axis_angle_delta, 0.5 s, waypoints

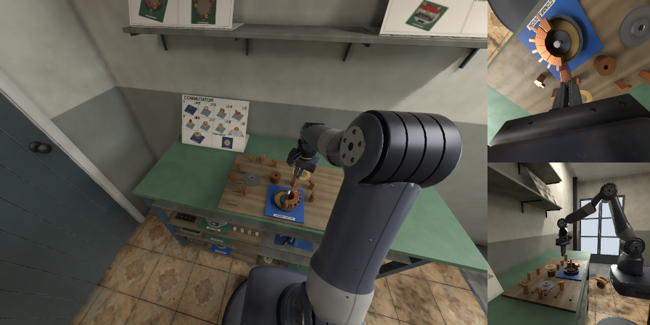R 511 41 143, 1 0 -100, 38 92 0, 5. Base. Camera 20 171 690, 68 15 -72, 22 -98 0

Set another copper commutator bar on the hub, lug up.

position: -0.6 0.5 -0.4; rotation: 0.53 0.85 0.03 0.3; gripper: 0.0
base: 0.0 0.0 0.0
